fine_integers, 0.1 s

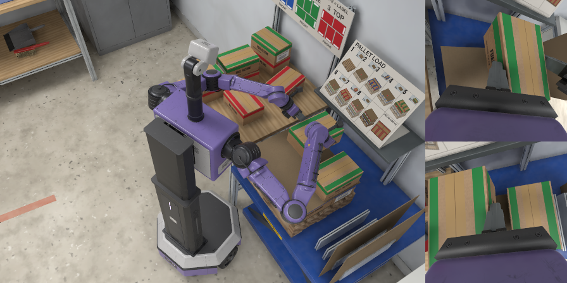R 444 -448 277, 61 -15 -78, -30 -95 -6, 0. L 483 -292 272, 35 -63 -69, -57 -73 38, 0. Base. Camera -694 -744 1705, 45 39 -80, 64 -76 -2
44413,-44796,27666,28829,-4742,10178,0,48263,-29222,27194,23798,-6201,7184,0,0,0,0

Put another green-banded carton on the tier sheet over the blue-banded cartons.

44172,-44342,24515,28877,-4715,10165,0,47500,-29742,24323,23553,-6314,7182,48,1,1,-2
